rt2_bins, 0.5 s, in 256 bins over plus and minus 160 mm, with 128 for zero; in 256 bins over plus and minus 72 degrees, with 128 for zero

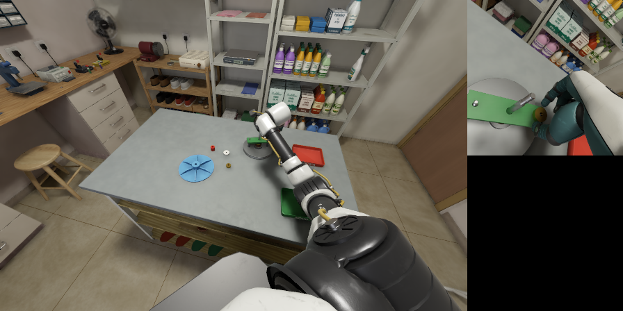R 512 -557 923, 0 1 -100, 67 -75 0, 16, tips 15 25 125, 16 68 126, 6 43 73, -10 40 64, -21 39 57. Base. Head -33 45. Camera 73 -50 1460, 57 -38 -73, -54 -84 1

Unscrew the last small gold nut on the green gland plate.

0 128 129 126 127 128 41 213 128 128 128 127 129 128 128 128 129 128 128 129 128 128 128 128 128 128 128 128
